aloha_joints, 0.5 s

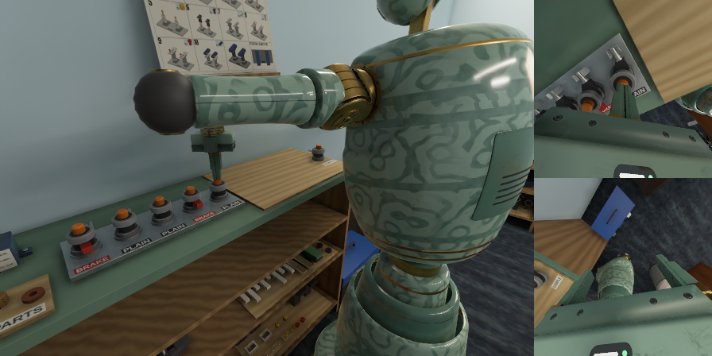R joints 137 79 -113 121 -119 119 -157, 410 -377 177, -1 0 -100, -38 -93 0, 110. L joints 57 95 -48 127 123 -103 35, 365 422 91, -1 1 -100, -51 -86 0, 0. Torso joints 231. Base. Camera -303 610 371, 81 -43 -40, -47 -88 -2
[0.997, 1.651, -0.842, 2.216, 2.139, -1.804, 0.611, 0.00, 2.399, 1.381, -1.974, 2.109, -2.077, 2.075, -2.743, 1.00, 0.231, 0.000, 0.000, 0.000]

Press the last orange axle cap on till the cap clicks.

[1.049, 1.794, -0.772, 2.202, 2.323, -1.874, 0.525, 0.89, 2.400, 1.383, -1.973, 2.109, -2.077, 2.075, -2.744, 1.00, 0.232, 0.000, 0.000, 0.001]
